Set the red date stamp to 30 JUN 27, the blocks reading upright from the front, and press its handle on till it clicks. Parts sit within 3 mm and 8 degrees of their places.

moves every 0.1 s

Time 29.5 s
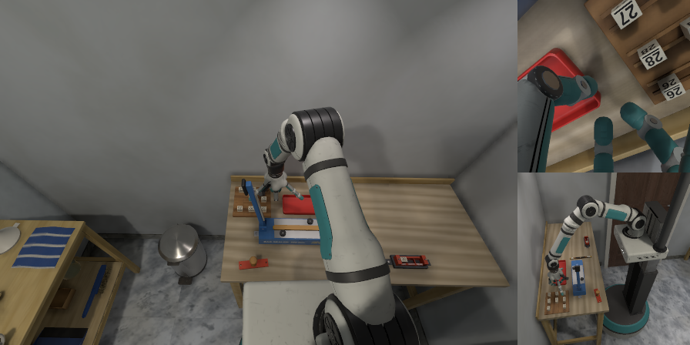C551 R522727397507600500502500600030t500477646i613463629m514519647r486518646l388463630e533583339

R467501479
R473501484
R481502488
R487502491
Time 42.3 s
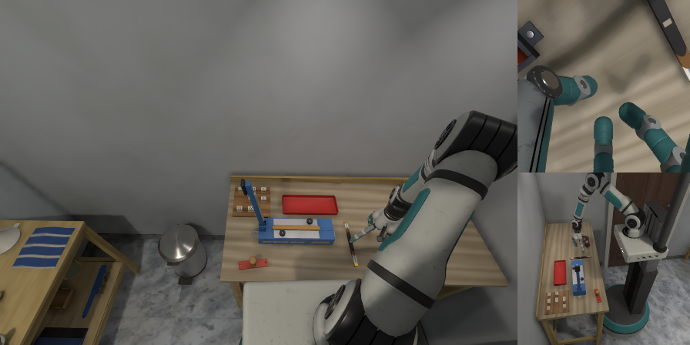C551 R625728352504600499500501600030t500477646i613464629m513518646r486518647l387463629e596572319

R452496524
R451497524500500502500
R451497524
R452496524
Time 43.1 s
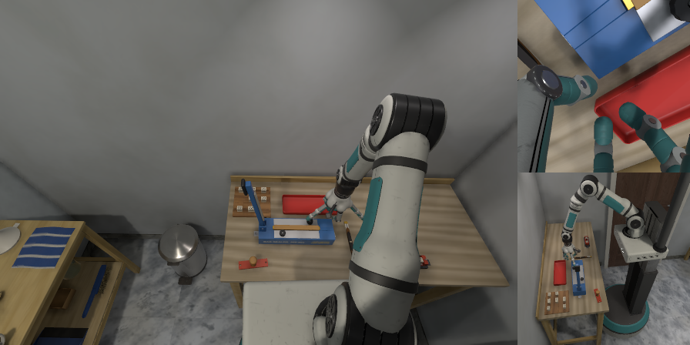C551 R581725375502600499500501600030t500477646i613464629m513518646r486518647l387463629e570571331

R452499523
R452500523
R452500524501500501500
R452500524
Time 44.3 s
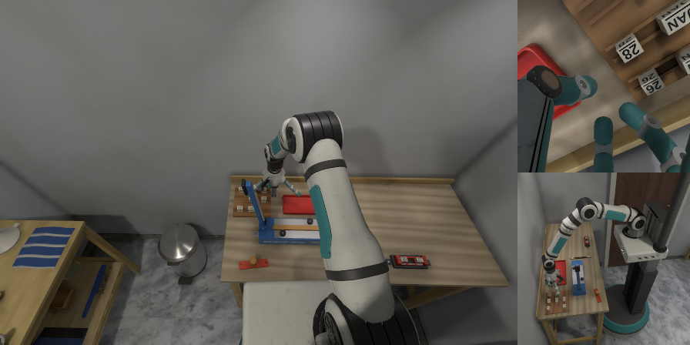C551 R518728405501600500500500600030t500477646i613464629m513518646r486518647l387463629e534586340

R456502521
R460501519
R467502516
R474502513
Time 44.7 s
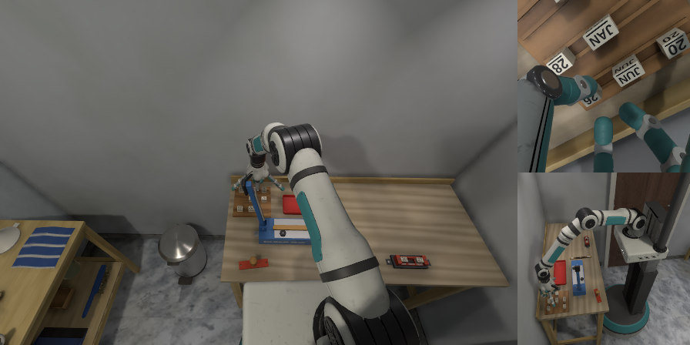C551 R502729413501600500501500600030t500477646i613464629m513518646r486518647l387463629e525596341

R481503509
R488503505
R495502502
hold
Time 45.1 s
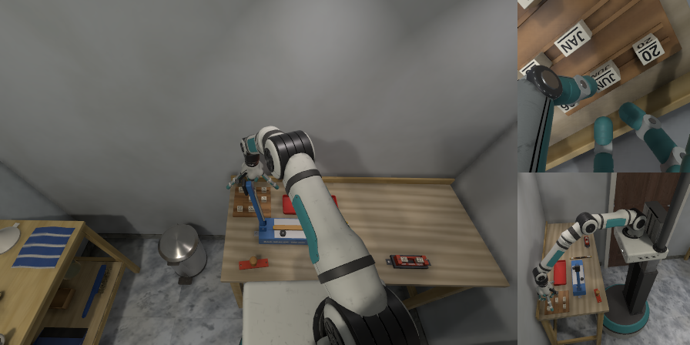C551 R497730416501600500500500600030t500477646i613464629m513518646r486518647l387463629e523602341

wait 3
R502499499
R503499499
hold
hold
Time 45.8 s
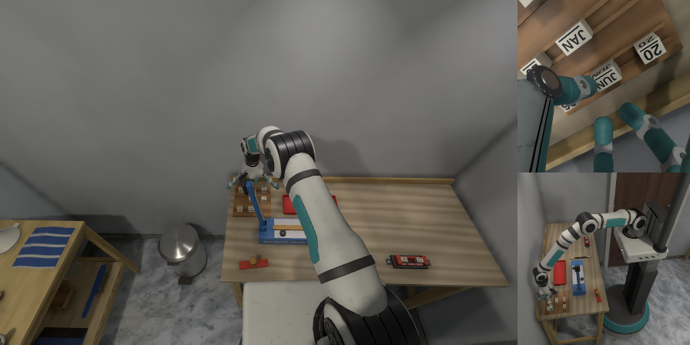C551 R497730416501600500500500600030t500477646i613464629m513518646r486518647l387463629e523602342

hold
R500505499
R499511499
R499516499500501501500
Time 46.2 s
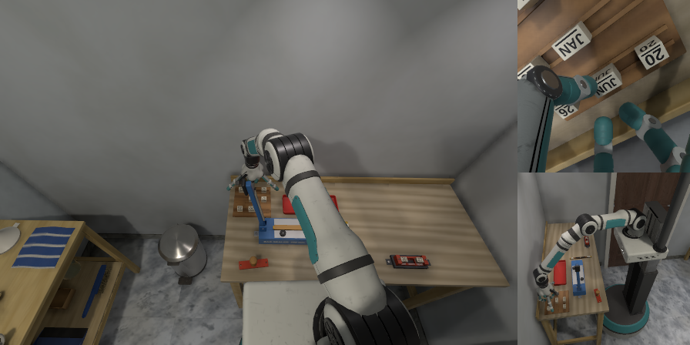C551 R497734416501600500501500600030t500477646i613464629m513518646r486518647l387463629e523604342

R499517500
R500516499
R501512499t500501500m499499500r501499500
R501508500t500505500m497496500r503496500
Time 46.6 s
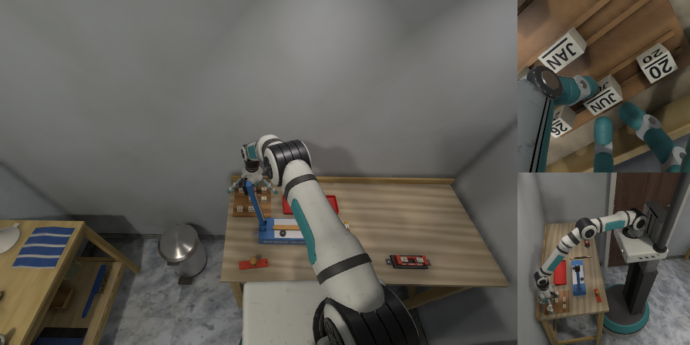C551 R497740416500600500501500600028t500478646i613464629m513518646r487518647l387463629e522610343

R501505499t500508500m495494500r505493500
R501502499t500510500m496494500r503496500
Rt500505500r504495500
Rt500502498m499497498r502497498
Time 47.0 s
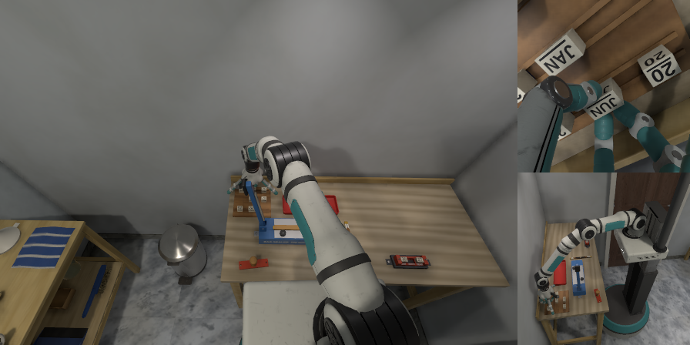C551 R497741416500600500501500600018t500483648i613464629m510514648r490514648l387463629e522612343

Rt500508494i496501504m496493495r505492495l503501503
R501498499t500514491i494502505m493490493r507489492l506502506
R501489499t500515491m493490493l507503506
R502479498i494502505r507489493l507503506
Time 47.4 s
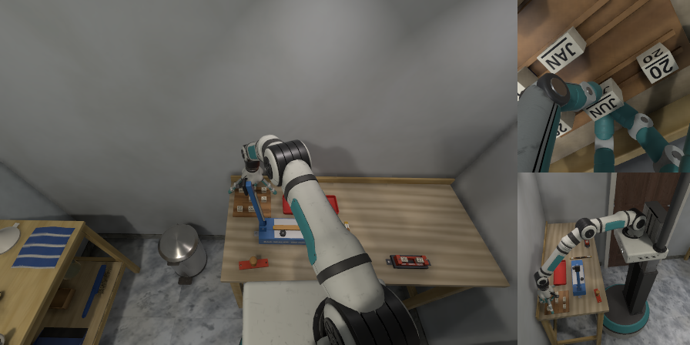C551 R497739416500600500501500600015t500484646i607466634m508513646r492513646l393465635e522610343

R508471496i494502505r506489493l506502505
R516468492i494502505m495490494l506502505
R531473487i494502504l506502504
R543482481t500515492i493502504l503501502
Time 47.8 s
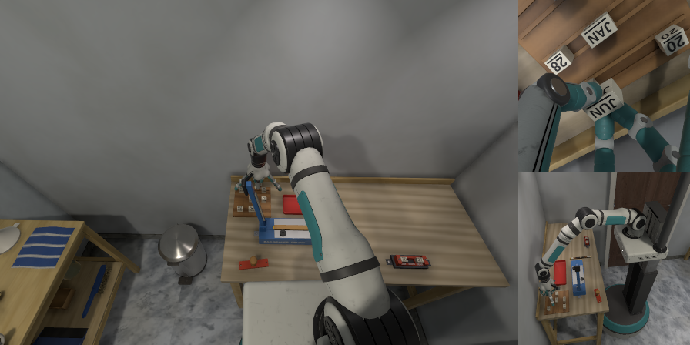C551 R506728412500600500501500600015t500484646i600468640m508513645r492513646l401468640e526596341

R550490478
R551494477i494502503m496489495r505488494l503501502
R550495477i494502503
R550494478i494502503m496489494
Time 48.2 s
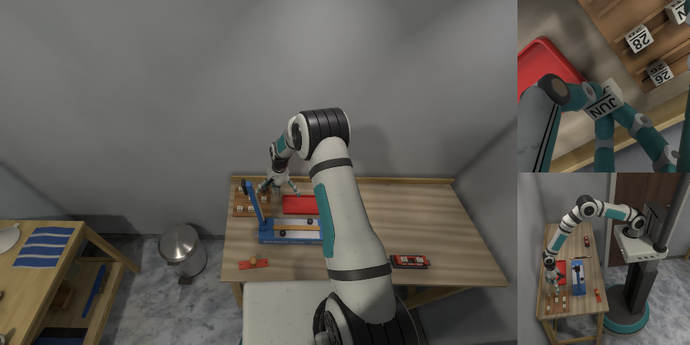C551 R524726404499600500501500600015t500484646i593470643m508513646r492513646l402468641e537584340

R550494478
R551495477
R550495476
R550494477t500515491m497489494r504488493
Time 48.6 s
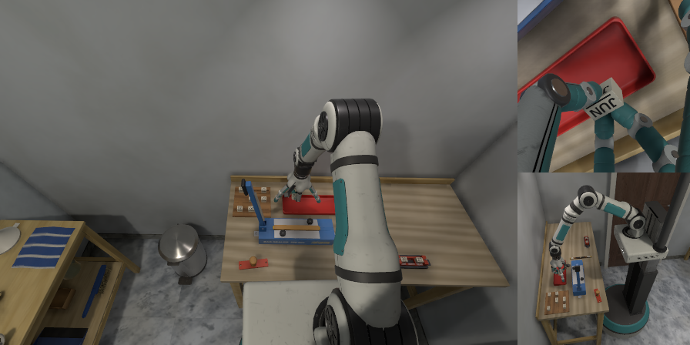C551 R548723393499600500501500600015t500484646i590471645m508512646r492512646l404469642e548576337

R550494477
R550496477
R550497476
R549497475
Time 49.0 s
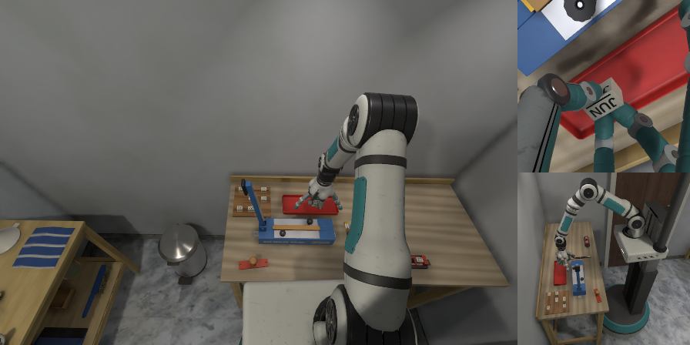C551 R570722384499600500501500600015t500484646i590471645m508512646r492512646l404469642e561571334

R549498474
R548499474r503488493
R548499474
R548500473500499499500
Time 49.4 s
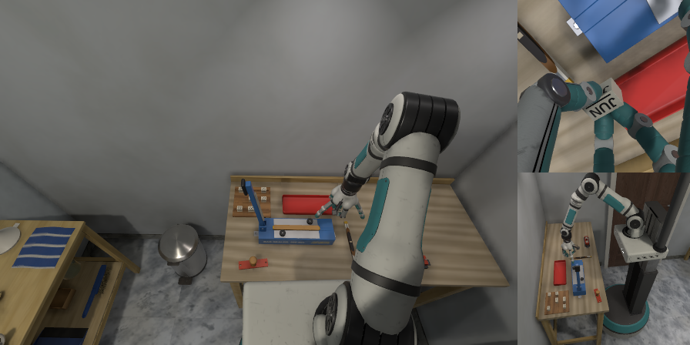C551 R590722373499600500501500600015t500484646i590471645m508512646r491512646l404469642e573569329

R548502472
R547503472
R546504472m498489495r502488494
R546504471
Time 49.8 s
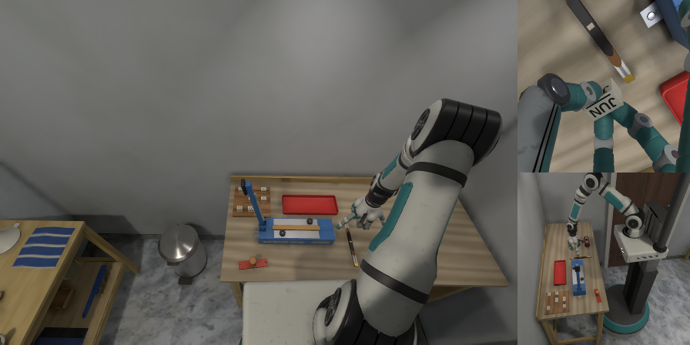C551 R610724362500600500500500600015t500484646i590471645m508512646r491512646l404469642e586569324

R546504471
R546504471
R545504470
R545504470
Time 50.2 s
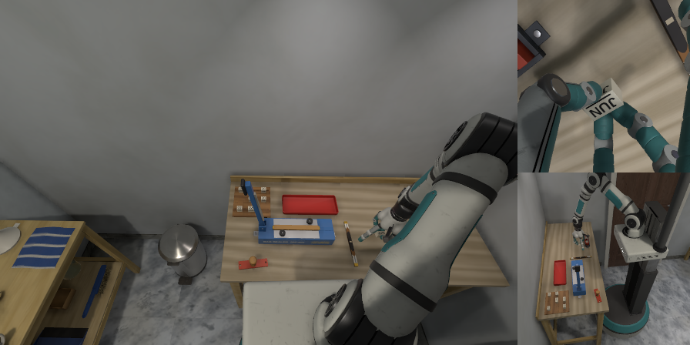C551 R630726349500600500500500600015t500484646i590471645m508512646r491512646l404469642e599571316

R544504470
R544505470
R541505471t500516490m499488494
R537506473
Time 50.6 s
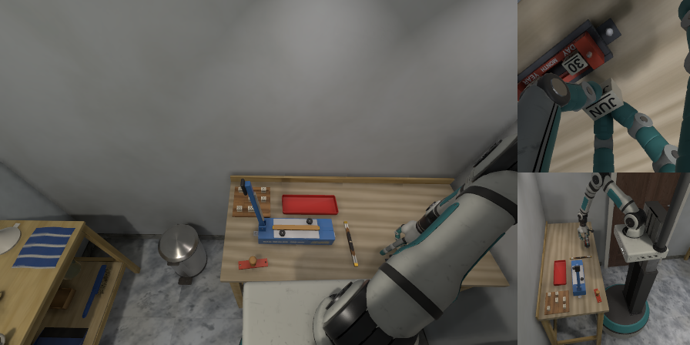C551 R648728337500600500500500600015t500484646i590471645m508512646r491512646l404469642e610575308

R531507477
R523510482
R515511488r501487494
R507512493
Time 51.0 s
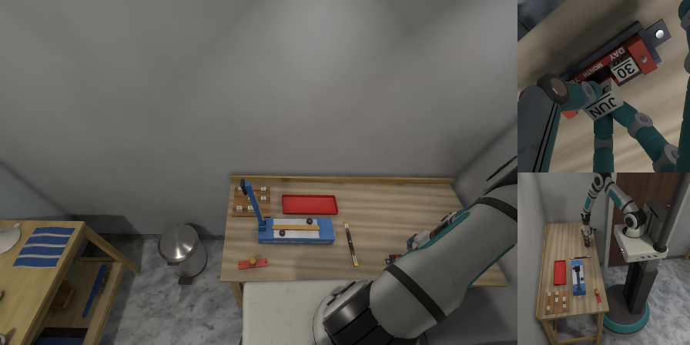C551 R658733331500600500500500600015t500483646i590471645m508512646r491512646l404469642e616580304

R502507497
hold
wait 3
Rm500489495
R498499500
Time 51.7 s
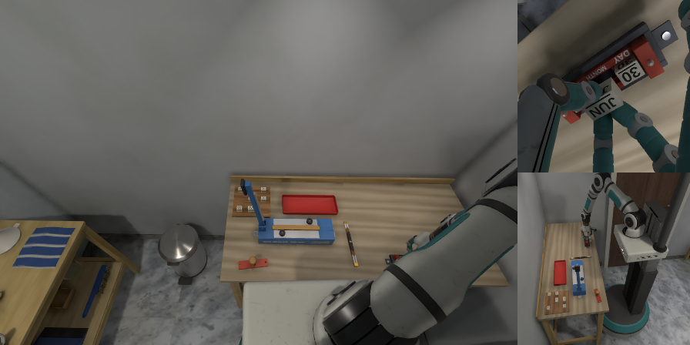C551 R658734331500600500500500600015t500483646i590471645m508512646r491512646l404469642e617582304

R497499500
hold
hold
hold
R500499500499500500500
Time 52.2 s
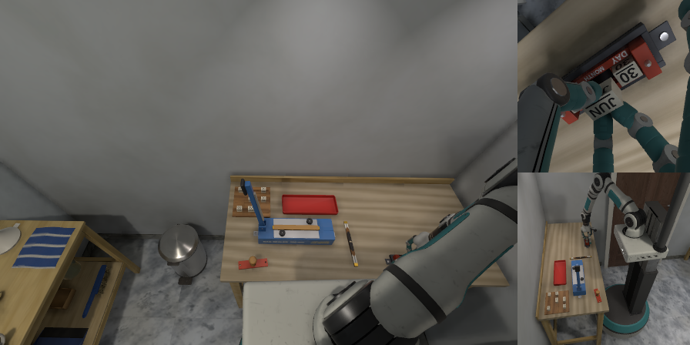C551 R658734331500600500500500600015t500483646i590471645m509512646r491512646l404469642e617582304

R501500500498501501500
R501502500498501501500t500517490m501488495r500488495
R500504500
R499505500
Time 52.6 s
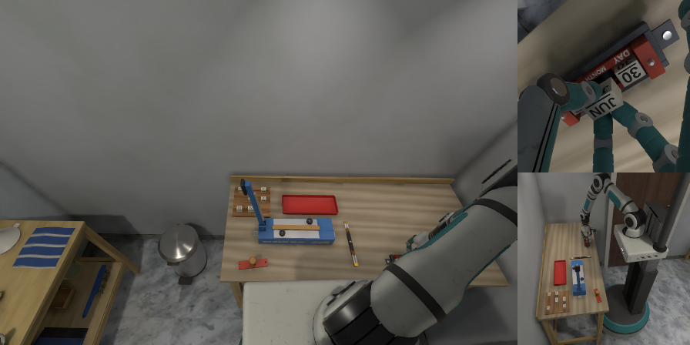C551 R658736331499600498501502600015t500483646i590471645m509512646r491512646l404469642e618584305

R498505499
R498505499
R499504499
R499504499
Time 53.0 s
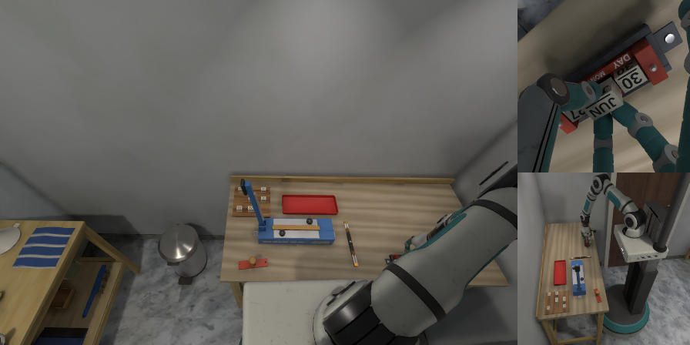C551 R658738331499600498501502600015t500483646i590471645m509512646r491512646l404469642e618586305

R499505499
R499505499
R499505499
R499504499
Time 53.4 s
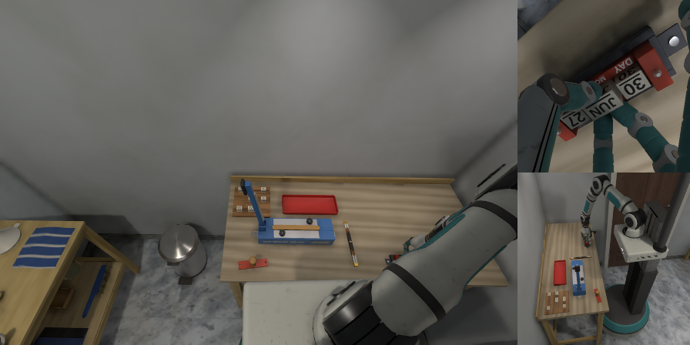C551 R658741331499600498501502600015t500483646i590471645m509512646r491512646l404469642e619588306

R499504499
R499503499
R499502499
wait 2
Rt500509495m500495498r500494498
Rt500499500m500499500r500499500
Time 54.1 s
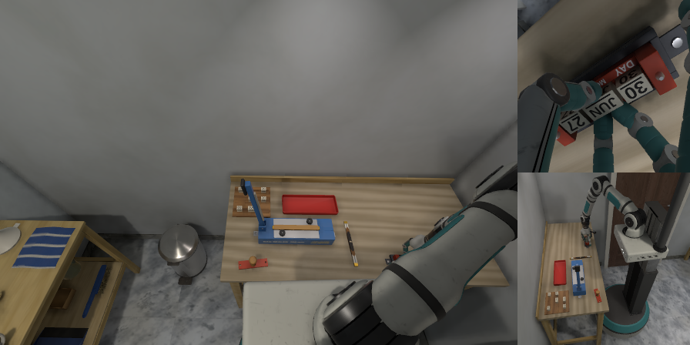C551 R658742331499600498501502600016t500483646i590471645m509512646r491512646l404469642e620589306

Rm501500500r499500500
Rm501501500r499501500
Rt500500499
Rm501501500r498501500
Rt500496500i501499499m504504500r496505500l499500499
Rt500495500i511496494m505506500r494507500l492497494
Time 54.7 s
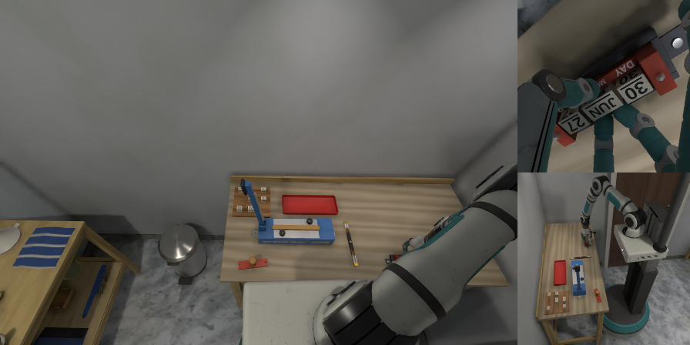C551 R658743331499600498501502600020t500480646i590471645m510514646r490514646l404469642e620589306

Ri516495490m505506500r494507500l488496491
Rt500499500i515495490m504505501r495506501l489496492
R499494500i511496491m502502501l491497492
R499485500i508497494m500501501r498503502l494498495
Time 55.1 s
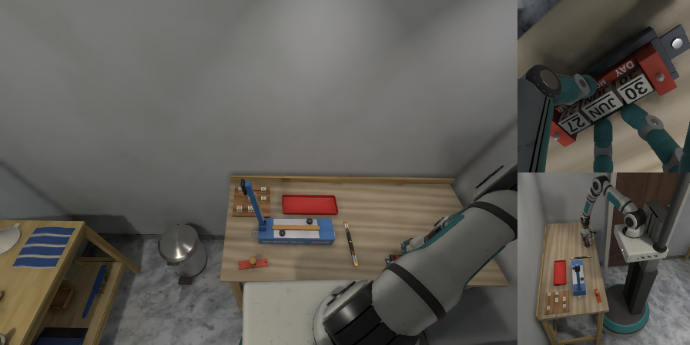C551 R658742331499600498501502600033t500476646i605466635m515519646r485520646l392465634e619589306

R496476500501500499500m499499500r501499501
R491469501i503499497r502498500l496499496
R479470503501500499500t500495500m502503500r500501499l498499498
R464477507501500500500t500492500i501500499m504506500r497505499l498499498
